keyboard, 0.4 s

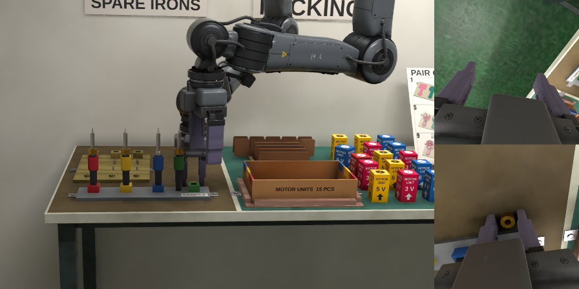R -47 514 1476, 0 100 1, 99 0 10, 34. L -14 322 1113, 0 100 0, -33 0 94, 94. Base. Camera 528, 1 27 96, 100 -3 0

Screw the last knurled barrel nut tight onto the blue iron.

R> x7
